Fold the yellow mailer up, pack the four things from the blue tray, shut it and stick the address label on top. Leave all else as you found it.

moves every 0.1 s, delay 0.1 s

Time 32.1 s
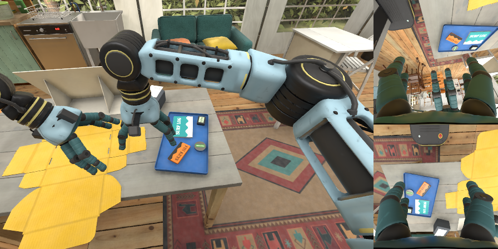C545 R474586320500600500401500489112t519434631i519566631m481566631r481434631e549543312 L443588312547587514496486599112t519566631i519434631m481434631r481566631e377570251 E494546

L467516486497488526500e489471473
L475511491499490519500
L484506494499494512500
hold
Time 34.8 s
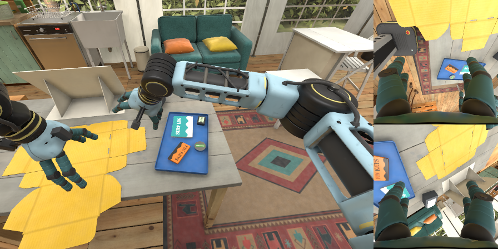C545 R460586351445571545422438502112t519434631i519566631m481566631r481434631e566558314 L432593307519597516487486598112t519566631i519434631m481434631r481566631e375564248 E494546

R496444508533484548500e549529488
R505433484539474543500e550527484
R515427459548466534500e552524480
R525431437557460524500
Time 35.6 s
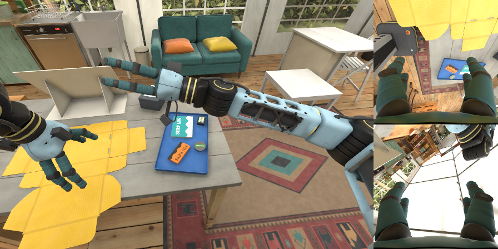C545 R469547326401484500506463407112t519434631i519566631m481566631r481434631e595571302 L432593307520597516487486598112t519566631i519434631m481434631r481566631e375564248 E494546

R562566454570470465500e539497471
R571581481564477456500e536492471
R580584505557483450500e533490472
R588576523550490447500e531488472
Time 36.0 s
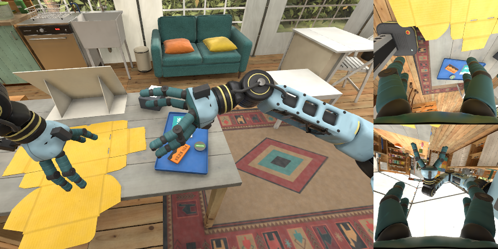C545 R489568310410534474537530412112t519434631i519566631m481566631r481434631e605571294 L432593307519597516487487598112t519566631i519434631m481434631r481566631e375564248 E494546

R594563535542496447500e526488474
R594546539535501449500e523488476
R590530537528505454500e520488477
R581517532522507460500e516489480
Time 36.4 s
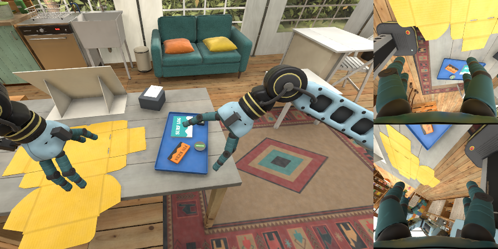C545 R520590320445584500562540432112t519434631i519566631m481566631r481434631e612569287 L432593307519597516487487598112t519566631i519434631m481434631r481566631e375564248 E494546

R568508525517508467500e514490482
R552503518512507475500e510491486
R534500512507505483500
R518500507504503490500
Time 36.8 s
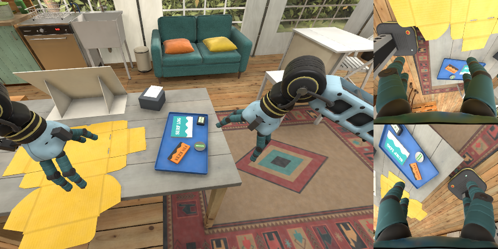C545 R542593328478595520568530433112t519434631i519566631m481566631r481434631e615568284 L432593307519597516487487598112t519566631i519434631m481434631r481566631e375564248 E494546

hold
hold
hold
hold
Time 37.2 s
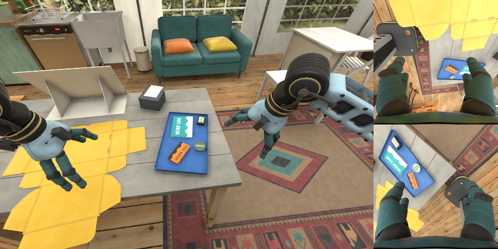C545 R545593329484596523569527433112t519434631i519566631m481566631r481434631e615567284 L432593307519597516487487598112t519566631i519434631m481434631r481566631e375564248 E494546

hold
R500501504
R500501505
hold
hold
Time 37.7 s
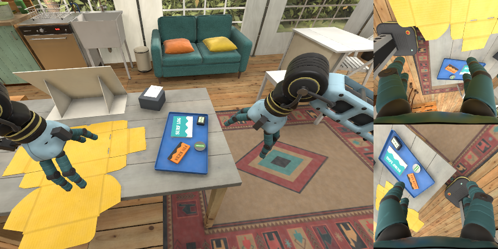C545 R545593330485596523569527433112t519434631i519566631m481566631r481434631e614568284 L432593307519597516487487598112t519566631i519434631m481434631r481566631e375564248 E494546

hold
Rt500501500i500499500m500499500r500501500 Lt500499500i500501500m500501500r500499500
R499502502500500501500t500512500i500488500m500488500r500512500 L500501503500499500500t500488500i500512500m500512500r500488500
hold
Rt500511500i500489500m500489500r500511500 Lt500489500i500511500m500511500r500489500
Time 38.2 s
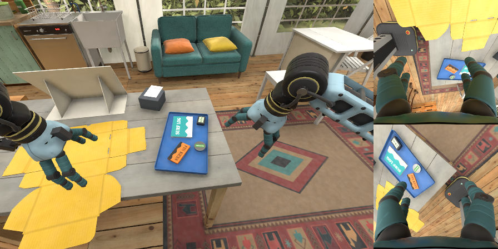C545 R545593330484596523569527433098t519444631i519557632m481557632r481443632e615568284 L432593307519597516486487598098t519556631i519443632m481443632r481557632e375564248 E494546

R500501503t500511499i500490499m500490499r500511499 Lt500489500i500510500m500511500r500489500
Rt500511500i500489500m500489500r500511500 Lt500489500i500511500m500511500r500489500
Rt500511500i500489500m500489500r500511500 Lt500489500i500511500m500511500r500489500
Rt500512500i500488500m500488500r500512500 Lt500489500i500510500m500511500r500489500
